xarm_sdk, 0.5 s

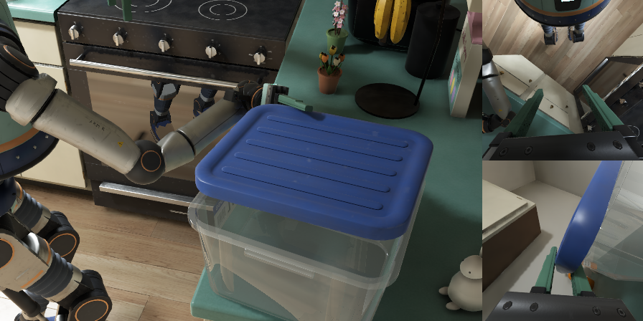R 509 -506 202, -7 -94 34, -33 -30 -90, 23. L 346 -34 270, 0 0 -100, 0 100 0, 80. Camera -68 -1200 807, 42 66 -62, 85 -52 2
right.set_servo_cartesian([508.9, -505.5, 202.1, -69.4, -16.9, 169.6])
right.set_gripper_position(241)
left.set_servo_cartesian([346.2, -33.7, 269.9, 180.0, 0.0, -180.0])
left.set_gripper_position(850)

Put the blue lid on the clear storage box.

right.set_servo_cartesian([512.1, -510.5, 190.6, -69.4, -16.9, 169.6])
right.set_gripper_position(0)
left.set_servo_cartesian([346.0, -33.4, 269.9, 180.0, 0.0, -179.9])
